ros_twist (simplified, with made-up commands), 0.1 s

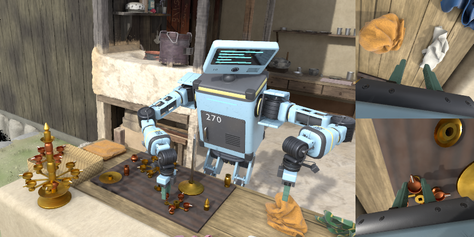R 512 -83 65, 0 0 -100, -99 -10 0, 30. L 434 437 237, -1 0 -100, 99 14 -1, 43. Base. Camera 1514 575 900, -80 -49 -34, -53 84 5

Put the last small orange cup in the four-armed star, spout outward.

right_twist: {linear: {x: -0.008, y: 0.017, z: -0.014}, angular: {x: 0.03, y: -0.07, z: 0.13}}
right_gripper: {position: 0.000}
left_twist: {linear: {x: 0.000, y: 0.000, z: 0.000}, angular: {x: 0.00, y: 0.00, z: 0.00}}
left_gripper: {position: 0.043}
cmd_vel: {linear: {x: 0.000, y: 0.000}, angular: {z: 0.00}}
